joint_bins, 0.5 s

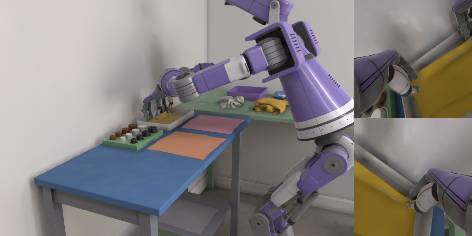R joints 91 21 -68 63 40 -58 38, 688 -94 30, 0 0 -100, 99 11 0, 1, tips 16 38 123, 21 53 126, 4 55 125, -12 49 122. L joints 93 27 -74 81 36 -69 59, 644 90 50, 0 0 -100, -100 -3 0, 15, tips 15 -32 125, 21 -62 126, 4 -62 125, -12 -62 122. Torso joints 411. Base. Camera -249 1374 484, 49 -83 -27, -86 -50 -2

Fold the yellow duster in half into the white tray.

128 128 128 128 128 128 128 0 128 128 128 128 128 128 128 128 128 128 128 128 119 132 126 141 119 127 138 40 128 128 128 128 128 128 128 128 128 128 128 128 128 128 128 128
